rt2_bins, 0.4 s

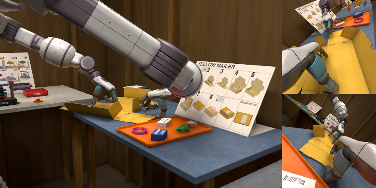R 680 -248 14, 1 33 -94, 0 94 33, 32, tips 23 21 135, 25 92 135, 8 55 93. L 676 25 19, -12 -5 -99, -39 92 0, 80, tips 24 11 151, 22 -123 154, 9 -54 93. Base. Camera -427 -907 362, 83 53 -19, 54 -84 0

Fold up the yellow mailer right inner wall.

0 128 133 143 167 128 127 196 129 131 127 128 128 128 128 128 128 128 128 128 128 128 128 114 128 128 128 128 128 128 128 128 128 128 128 128
